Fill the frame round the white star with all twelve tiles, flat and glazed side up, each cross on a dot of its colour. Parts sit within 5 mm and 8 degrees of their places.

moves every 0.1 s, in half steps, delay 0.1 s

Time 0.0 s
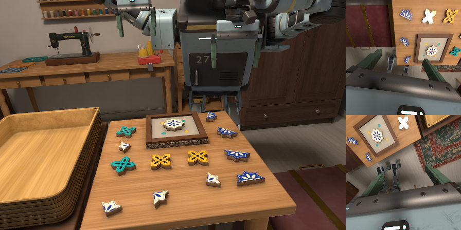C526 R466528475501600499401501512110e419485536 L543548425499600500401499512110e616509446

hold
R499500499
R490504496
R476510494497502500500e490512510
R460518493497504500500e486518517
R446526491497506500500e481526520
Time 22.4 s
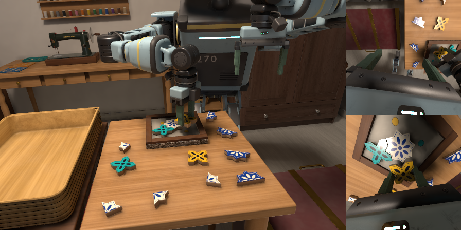C526 R506595429500600500562500579050e441537471 L559552419500600500401500512110e629513447

R503510500500500500500e500496500
R500506500
R500502500
R500502500
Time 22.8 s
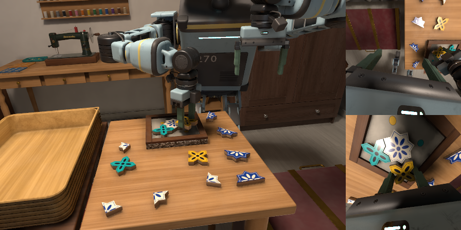C526 R506597429500600500562500578050e442537470 L559552419500600500401500512110e629513447

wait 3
R500500500
R500504500500502500500
R500506500
R500506500500504500500
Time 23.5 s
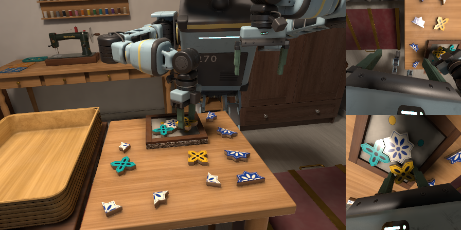C526 R506598429500600500563500578050e442538470 L559552419500600500401500512110e629513447

R500506500
R500510500
R500510500
R500510500
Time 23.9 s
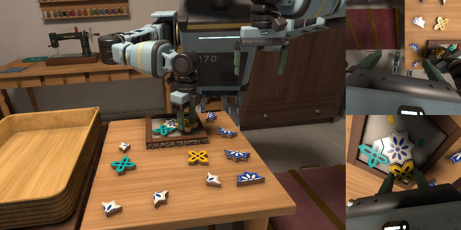C526 R506600429500600500564500577050e442539470 L559552419500600500401500512110e629513447

R500510500
R499512501
R499510501
R500510500
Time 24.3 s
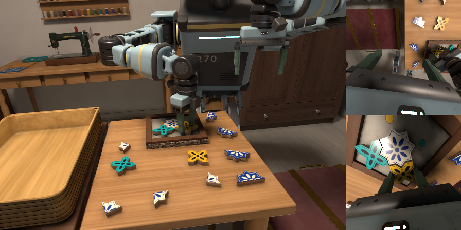C526 R506602430500600500564500577050e442540470 L559552419500600500401500512110e629513447

R500508500
hold
hold
R500500500500500500510
R500500500500500500508
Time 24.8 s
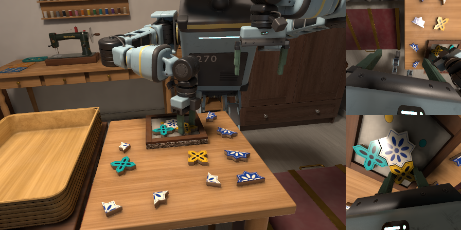C526 R506603430500600500564500577050e442541470 L559552419500600500401500512110e629513447

hold
hold
R500498500
R500488500
